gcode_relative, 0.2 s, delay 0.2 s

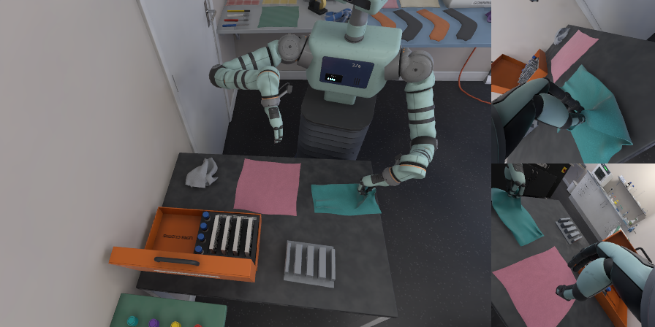R 424 -181 223, 0 0 -100, 89 47 0, 36, tips 13 15 104, 18 63 105, 4 64 105. L 465 173 65, 1 -3 -100, -30 95 -3, 0, tips 12 -30 105, 19 -40 105, 3 -42 106. Base. Camera 1101 16 1010, -53 -27 -80, -35 93 -8

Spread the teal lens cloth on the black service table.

T1 G91 G1 X0.0 Y0.0 Z0.0 A0.0 B0.0 C0.0 S36.5
T2 G91 G1 X-1.4 Y11.0 Z-16.7
